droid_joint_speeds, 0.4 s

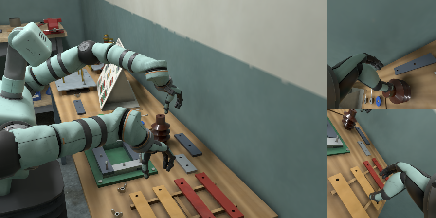R joints 75 127 -55 128 121 -51 27, 451 -373 951, 0 1 -100, 97 26 0, 54, tips 12 6 105, 18 72 105, 4 72 106. L joints 136 18 -108 55 -116 101 -127, 648 -22 963, -6 14 -99, -90 -44 0, 53, tips 13 -7 105, 17 -72 105, 4 -72 105. Torso joints 123. Base. Camera 169 -1143 1493, 34 85 -40, 93 -37 -2

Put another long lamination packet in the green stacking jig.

[0.00, 0.00, 0.00, 0.00, 0.00, 0.00, 0.00, 0.33, 0.000, 0.000, 0.000, 0.000, 0.000, 0.000, 0.000, 0.000, 0.000, -0.40, -0.20, 0.11, -0.48, -0.01, -0.66, -0.49, 0.34, 0.000, 0.000, 0.000, 0.000, 0.000, 0.000, 0.000, 0.000, 0.000, 0.000, 0.000, 0.000, 0.000]
